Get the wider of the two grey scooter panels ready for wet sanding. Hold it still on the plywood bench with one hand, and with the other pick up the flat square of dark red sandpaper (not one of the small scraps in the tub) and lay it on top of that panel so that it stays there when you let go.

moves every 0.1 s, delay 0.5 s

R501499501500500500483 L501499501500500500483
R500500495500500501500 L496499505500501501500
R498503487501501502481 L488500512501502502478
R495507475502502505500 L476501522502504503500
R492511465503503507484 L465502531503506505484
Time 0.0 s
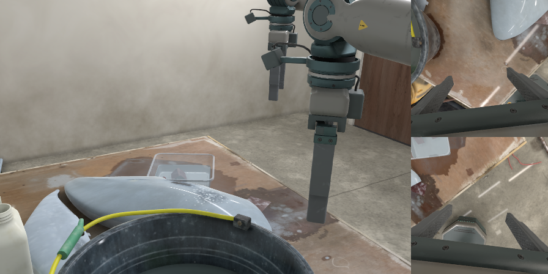C521 R549573531500600500528500596128e622516576 L542578389500600500528500596128e604522331

R489514456504504509500 L456502539504507507500
R488517452504505511483 L450503544505509509483
R488519449505505513500 L447503546506511511500e472502537
R488521449505506514484 L446503547506512512484
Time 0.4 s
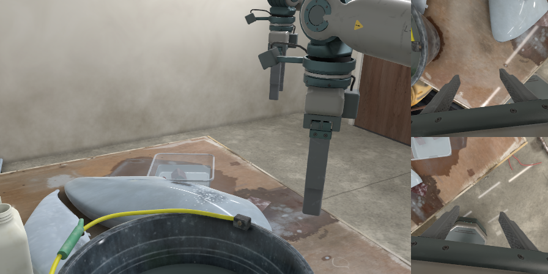C521 R549574529499600501529500596094e621516575 L540578391499600501529500596094e603522332

R488522449506506514500 L446503548507513513500
R488523449506506515483 L445504548507513513483
R488525450506506515500 L445505548507513513500
R488526451506506515483 L445507548507513513483
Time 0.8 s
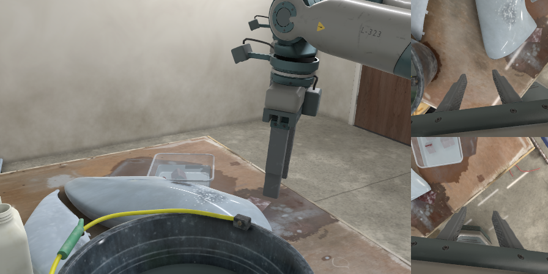C521 R545579516489599505533498594061e618518569 L526579403493600506537497593061e595523341

R489528453506506515500 L445507548507513513500
R489529454506506515489 L446509547507513513489e480513547
R490531455505506514500 L446511547507512512500e481512552
R490533457505506514500 L447513546506511512500
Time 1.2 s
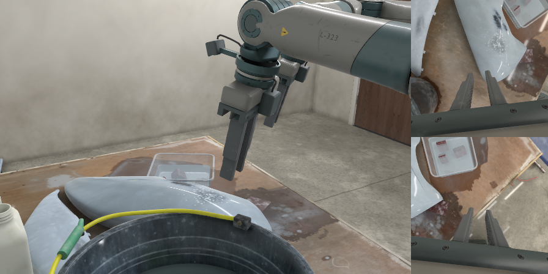C521 R541586500475596514540497592028e613521558 L509581418482597515550496586028e587524352

R491535460504505512500 L449517544505510511500
R492536465504504511500 L453520541505508510500
R494535472503503508500 L461523534503506507500
R496533479 L470525527502503505500
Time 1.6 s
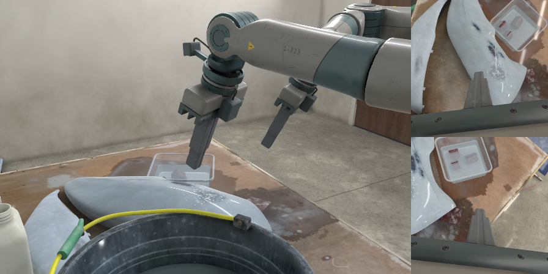C521 R536596484462590522546498589000e609525543 L491584433473593526563496578000e581528366

R498528486 L481525518
R499521493 L490521511
R501514496 L496515505
R501507499
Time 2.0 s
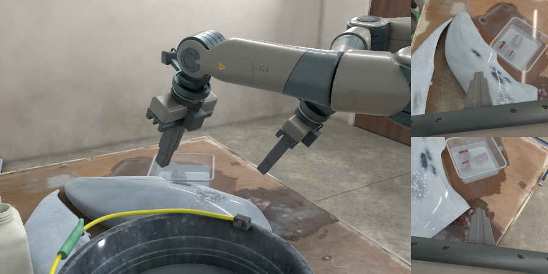C521 R533607472453583529552499586000e607533527 L475590447468588535571499570000e575532384

hold
hold
hold
hold
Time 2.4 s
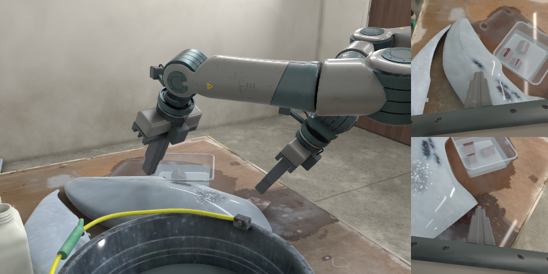C521 R532616467451581531553500585000e607539518 L468597453466587536572499569000e573536402

hold
hold
R502498501
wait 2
R502498501
hold
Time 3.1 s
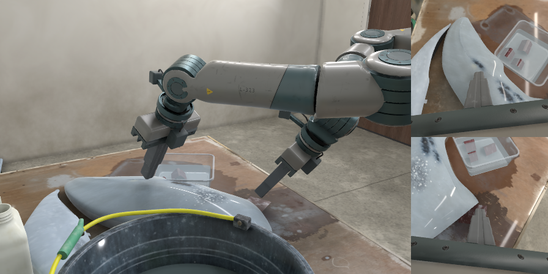C521 R532618467450581531553500585000e607541517 L467599453465587536572500569000e573537404

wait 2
R501501501 L504502500
R500505501500500501500 L504508500
R500506501 L504511500
R500506501500499501500 L504511500
L504509500
R501501501 L504507500
L504507500
R500501501 L504506500
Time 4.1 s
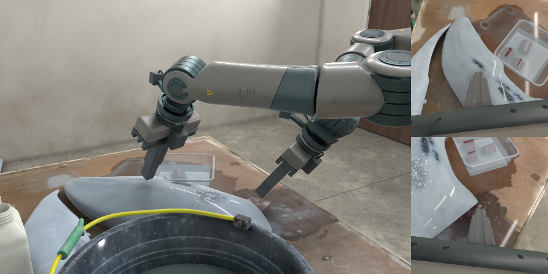C521 R532618467450581531553500585000e607541518 L468600453465587536572500569000e573538404

L504505500
R500502500
R503501501 L504504500
R506501502
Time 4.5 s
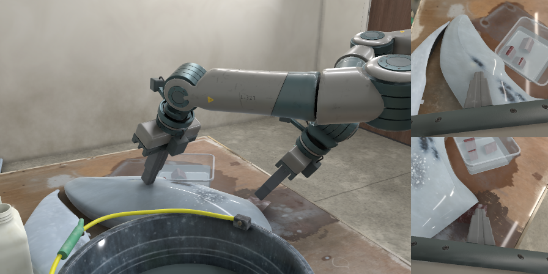C521 R532620467449581530552500585000e608542518 L468603453465586536572500569000e574539404

R511500505
R515500507
R519501508 L504503500
R521501508
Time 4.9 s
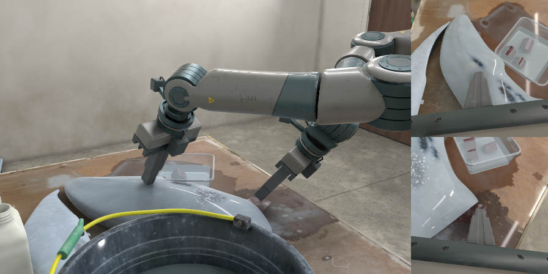C521 R532620468449581530552500585000e608542518 L468603453465586537572500569000e574539404

R519501508
R516501507
R511501504 L504504500
hold
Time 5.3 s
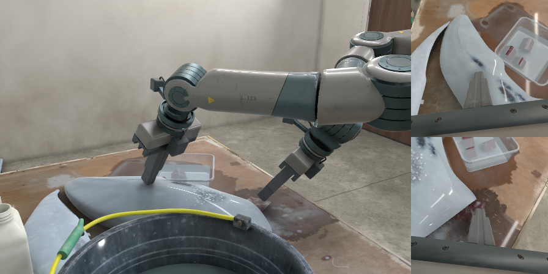C521 R534621468449581530552501586000e608542520 L468603453465586537572500569000e574539404

hold
hold
hold
R496496499
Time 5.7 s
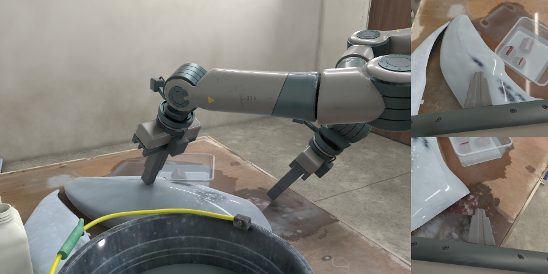C521 R540621471449581530552501586000e608542525 L468603453465586536572500569000e574539404

R491494497
R483493494
R479495492500500499500
R479498492
R482502493
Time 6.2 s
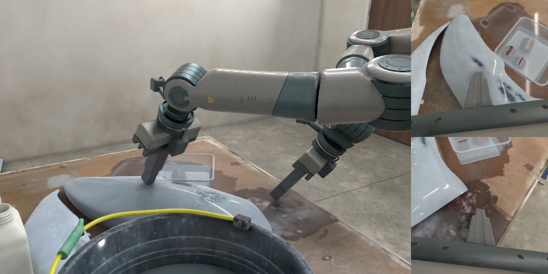C521 R541622471449581530552500586000e608542525 L468603453465586537572500569000e574539404

R488505496
R493506497
R497506499
R499505500 L504503500
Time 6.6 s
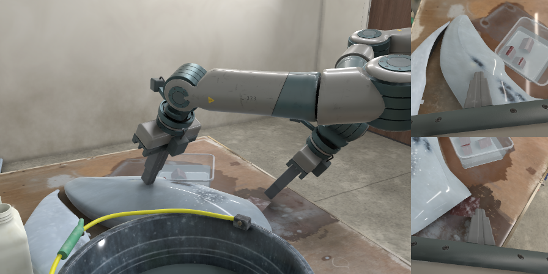C521 R537620470450581531552500585000e607541522 L468603453465586537572500569000e574539404

hold
hold
R501502501 L504504500
hold
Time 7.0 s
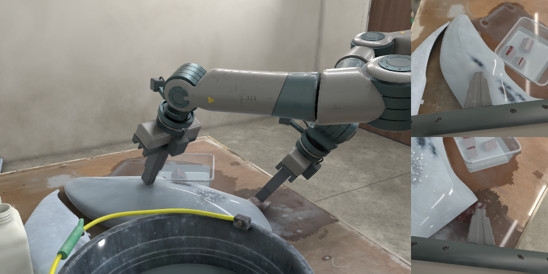C521 R532621468450581531552500585000e608543517 L468603453465586537572500569000e574539404

hold
R504502502
R508502503
R514502505
R519502507
R521502509
R522502509
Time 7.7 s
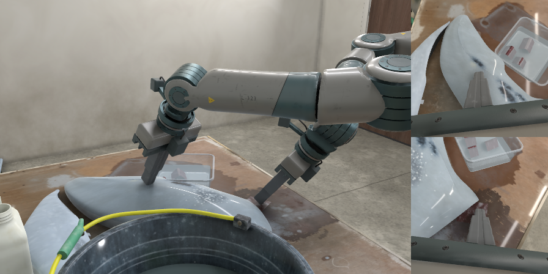C521 R532622468450581530552500586000e608543517 L468603453465586537572500569000e574539404

R519502508
R516501507
R511496505
R506491503500500499526
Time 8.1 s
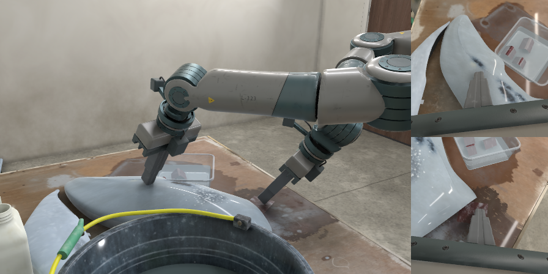C521 R535622468449581530552500586000e608543519 L468603453465586537572500569000e574539404

R497487500
R490487496501500500540
R486492495501500500518
R487497495
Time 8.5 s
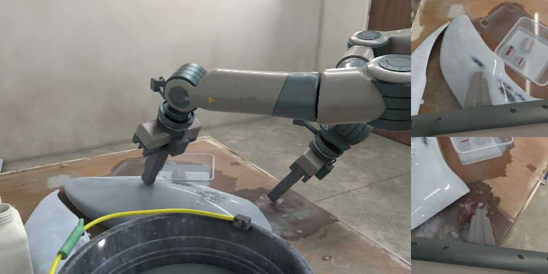C521 R540622471449581530552500586000e608542524 L468603453465586537572500569000e574539404

R491500497
hold
hold
hold
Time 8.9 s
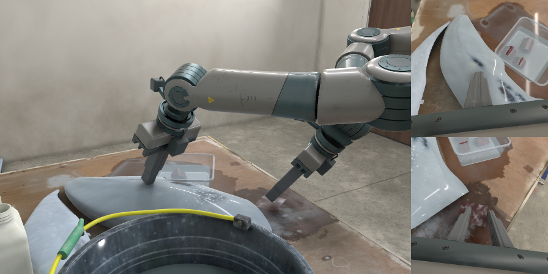C521 R540620471450581530552500586043e607540525 L468603453465586536572500569000e574539404

hold
hold
hold
R500500500
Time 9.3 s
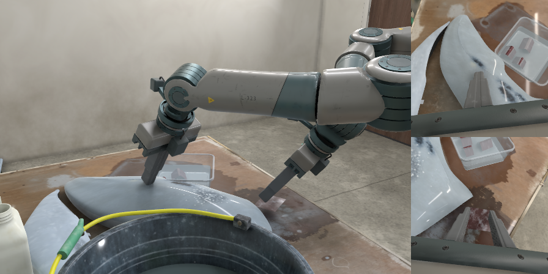C521 R537619469450581531552499586044e607540521 L468603453465586537572500569000e574539404

hold
hold
R501499500
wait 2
R501504500499501500500
R501508500
R501510500499501500500
R501509500
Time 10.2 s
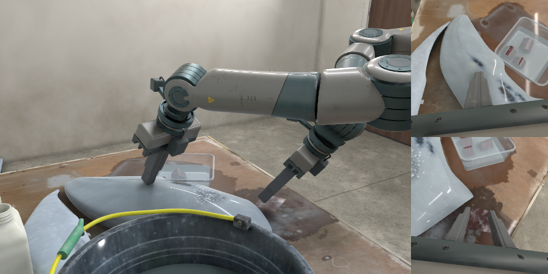C521 R536619469450581531552499586044e607540521 L468603453465586537572500569000e574539404

R501506500
R501503501
hold
R501502501499500500490
R501502501499500500490
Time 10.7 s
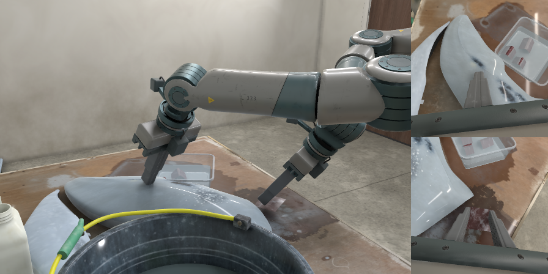C521 R536621469450581531552500585044e608542521 L468603453465586537572500569000e574539404

R501502501500500500490
R501502500500500500490
R501502500500500500490
R501502500499500500490
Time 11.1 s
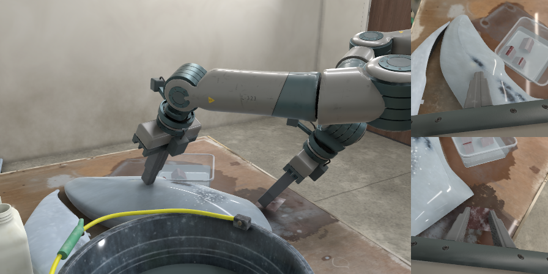C521 R536622469450581531552500585044e608542520 L468603453465586537572500569000e574539404

R501502501499500500492
R501502501499500500493
hold
R501502500500500499495
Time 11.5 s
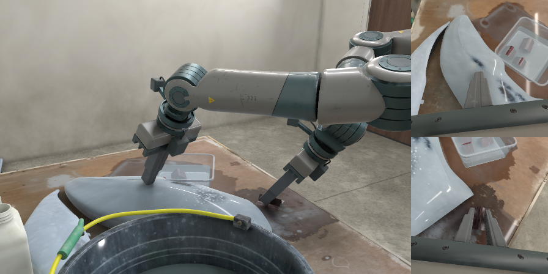C521 R537622469450581531552500585025e608542520 L468603453465586536572500569000e574539404

hold
hold
hold
hold
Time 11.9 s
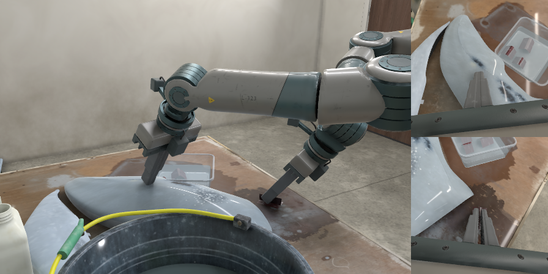C521 R537622469449581531552501585006e608542521 L468603453465586537572500569000e574540404

R500492500
R499481500
R495464499500496501500
R491453497500491502500
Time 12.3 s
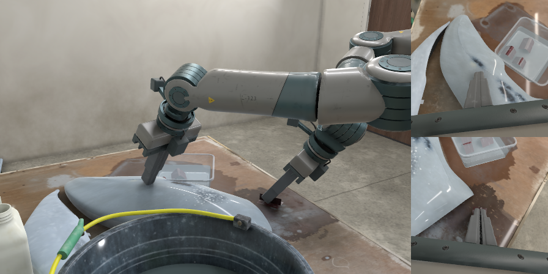C521 R537622469450581531553500585002e608542520 L468603453465586537572500569000e574540404

R483448492501485504500 L504503500
R475450488501481505500
R468457484501478505500
R464464482501477505500 L504504500
R460471481501477506500
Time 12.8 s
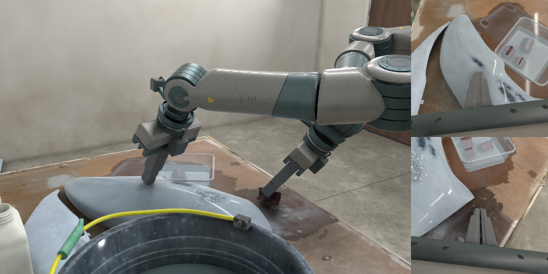C521 R536616468449581530551500586002e607539521 L468603453465586537572500569000e574539404

R458477479501477506500
R455484478501477506500
R453489477501477506500
R453496476500478506500
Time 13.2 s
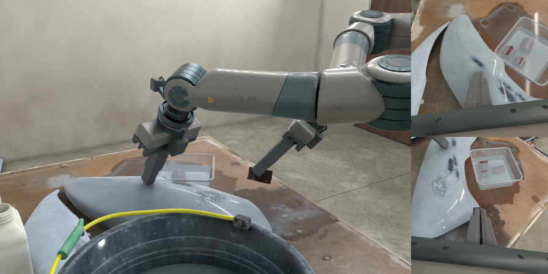C521 R528601465441578519532501595002e607529525 L468603453465586536572500569000e574539404

R454502476500480505500
R460509480500484504500
R467514483500489503500
R477516488500494503500
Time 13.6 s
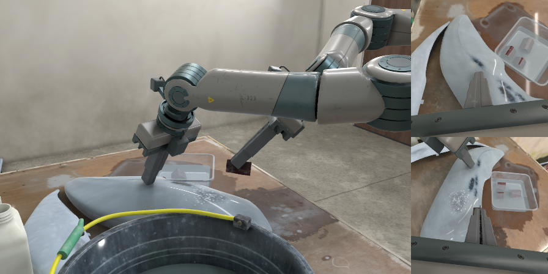C521 R514595458434575505508501600002e606526524 L468603453465586536572500569000e574539404

R486516493
R493514497
R497511499
R500508500
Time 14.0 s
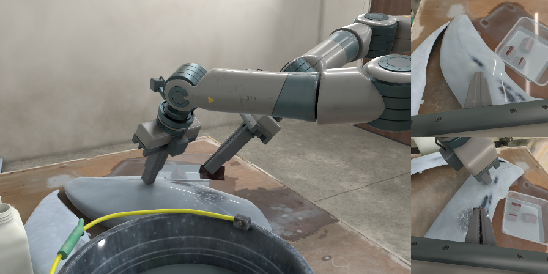C521 R499596451431572491487500599002e607531516 L468603453465586536572500569000e574539404

R501506500
hold
hold
hold
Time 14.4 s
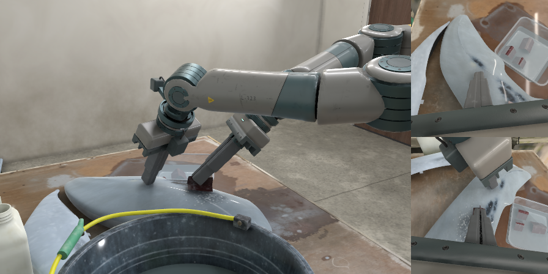C521 R494600448430570489484500599002e608536508 L468603453465586537572500569000e574539404

hold
hold
R502499501
R503499501
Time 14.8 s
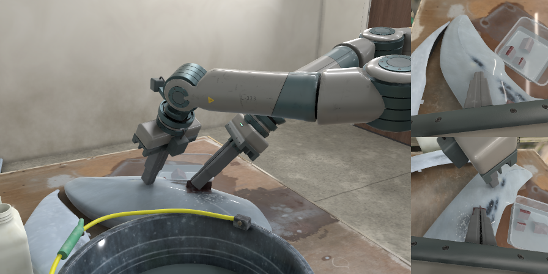C521 R494603448430570489484500599002e608538506 L468603453465586537572500569000e574539404

hold
hold
hold
R502499501500500500524
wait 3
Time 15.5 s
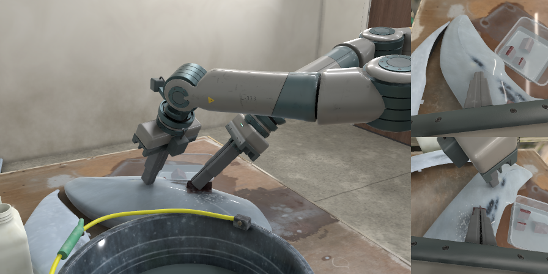C521 R494603448430570489484500599002e608538507 L468603453465586537572500569000e574539404

R502498501
R503493501
R506486502 L504502500
R512475504 L505496499
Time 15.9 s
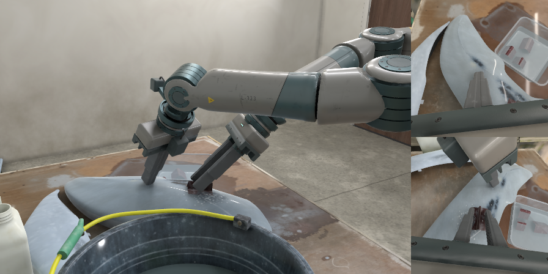C521 R494603448430570489484500599026e608538507 L468603453465586537572500569000e574539404

R519466507500500500528 L506488497499500500518
R529458511 L511474493
R539454514500499500540e497467549 L517461487500500500540
R543457515500500500537 L525454478500500500537
R542463515500500500540 L531453471501500500540
R536473513500500499537 L534459468500500500536
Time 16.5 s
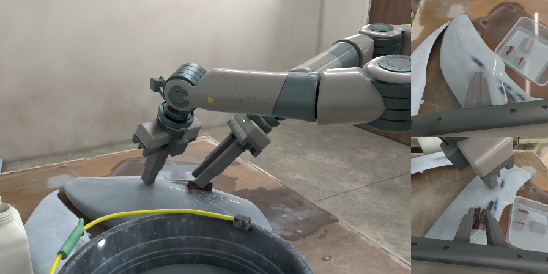C521 R495600448430570489484500599026e607536510 L468603453465586536572500569000e574539404

R528481510 L533466468500501499540
R518489507 L528475474500501499537
L522482481
L515489488
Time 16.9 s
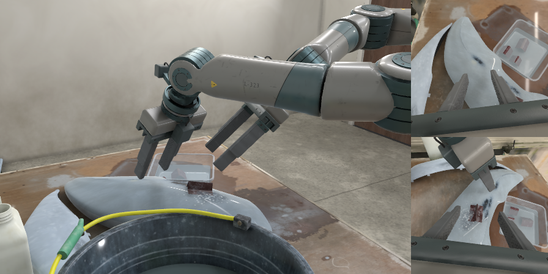C521 R505586452429570489484499599091e606524525 L471593449465587536572501569055e574536391

hold
hold
hold
hold
